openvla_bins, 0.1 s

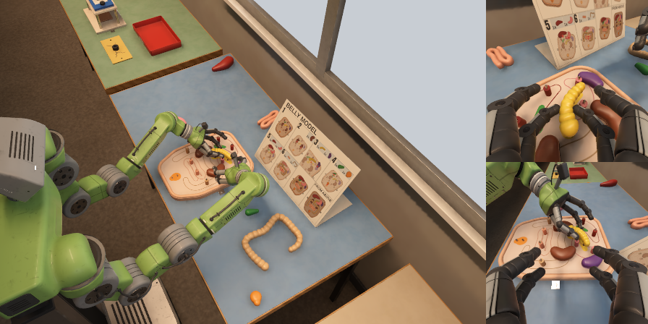R -60 23 1466, -39 -20 90, 87 -39 30, 79, tips 18 -47 146, 18 48 147, -18 45 147, -18 -45 147. L -95 -58 1606, 82 40 41, -9 79 -60, 82, tips 18 49 147, 18 -49 147, -18 -18 148, -18 17 148. Base. Camera 1316, 0 -61 -79

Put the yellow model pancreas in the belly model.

128 128 128 128 128 128 159 128 128 128 128 128 128 128 128 128 128 128 128 128 128 128 128 128 128 166 128 128 128 128 128 128 128 128 128 128 128 128 128 128 128
